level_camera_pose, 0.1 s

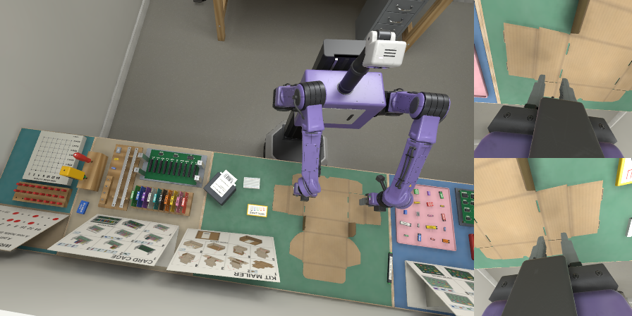R 285 1139 168, 10 100 -2, -99 10 14, 32. L 575 1138 127, -9 100 1, -99 -9 13, 32. Base. Camera 1243, -2 96 29, 100 2 0
R571785292510600498401510514032 L644785282491600501401491513032 B500500500

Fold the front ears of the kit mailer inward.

R568791307509600498401509514032 L650790295491600501401491513032
